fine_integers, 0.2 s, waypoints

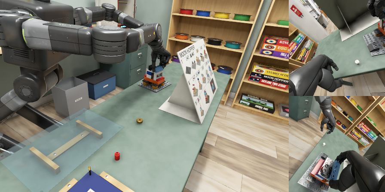R 563 107 871, 0 1 -100, 60 80 1, 57, tips 15 10 124, 23 82 125, 6 82 124, -10 43 56, -22 42 51. L 576 369 821, 0 0 -100, -98 21 0, 17, tips 15 -25 124, 15 -69 125, 6 -44 74, -10 -40 66, -21 -39 60. Base. Camera 492 -760 1173, 1 87 -49, 100 3 8
56333,10706,87093,10004,29772,173,5733,1455,980,12410,2328,8211,12508,621,8215,12440,-1007,4341,5565,-2202,4191,5089,57609,36875,82148,19739,-24398,32,1667,1522,-2481,12393,1529,-6909,12536,631,-4388,7423,-987,-4032,6579,-2133,-3928,5954,0,0,0

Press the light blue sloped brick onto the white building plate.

56246,10576,85456,10021,29816,1,4249,1855,4804,11525,2252,6359,12244,543,6355,12023,-1038,4283,5567,-2147,4147,5130,57699,36912,82115,19735,-24389,20,1698,1536,-2461,12395,1514,-6943,12539,636,-4387,7451,-991,-4044,6581,-2096,-3948,5874,1,4,1
